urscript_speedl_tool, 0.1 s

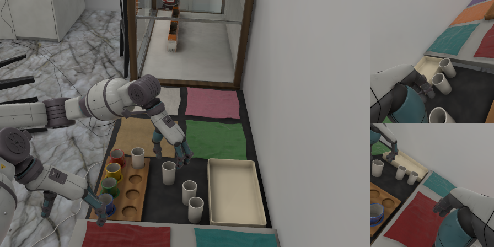R -250 739 612, 0 100 0, 100 0 -3, 119, tips 21 -14 152, 30 130 154, 6 130 155. L -13 815 924, 0 100 -1, -85 0 52, 63, tips 21 -17 153, 30 -99 155, 6 -100 154. Base. Camera 927, 3 58 81, 100 -5 0

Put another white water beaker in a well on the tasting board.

speedl(in_tool([0.000, 0.000, 0.000, 0.00, 0.00, 0.00]), a=5) # right
rq_move(0) # right
set_thumb([0.000, 0.000, 0.000]) # right
set_index([0.000, 0.000, 0.000]) # right
set_middle([0.000, 0.000, 0.000]) # right
speedl(in_tool([0.000, -0.001, 0.041, 0.00, 0.00, 0.00]), a=5) # left
rq_move(121) # left
set_thumb([0.000, 0.000, 0.000]) # left
set_index([0.000, 0.000, 0.000]) # left
set_middle([0.000, 0.000, 0.000]) # left
set_base([0.000, 0.000, 0.00])
